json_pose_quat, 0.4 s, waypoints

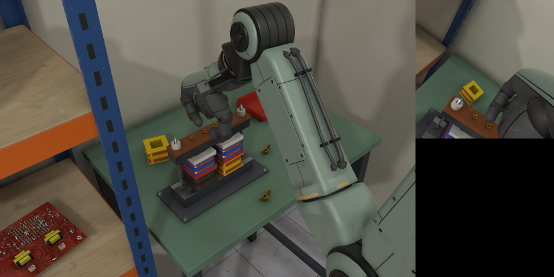R 561 34 984, 0 0 -100, 99 15 0, 16, tips 22 31 129, 23 81 131, 8 52 89, -13 49 80. Base. Camera 2 288 1440, 72 -33 -61, -45 -89 -6
{"arm": {"position": [0.561, 0.034, 0.984], "rotation": [0.000, 0.651, 0.759, -0.001], "gripper": 0.016, "thumb": [0.022, 0.031, 0.129], "index": [0.023, 0.081, 0.131], "middle": [0.008, 0.052, 0.089], "ring": [-0.013, 0.049, 0.080]}, "base": [0.000, 0.000, 0.000]}

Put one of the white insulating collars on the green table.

{"arm": {"position": [0.587, 0.081, 0.989], "rotation": [-0.002, 0.636, 0.772, 0.001], "thumb": [0.022, 0.031, 0.128], "ring": [-0.013, 0.048, 0.079]}}
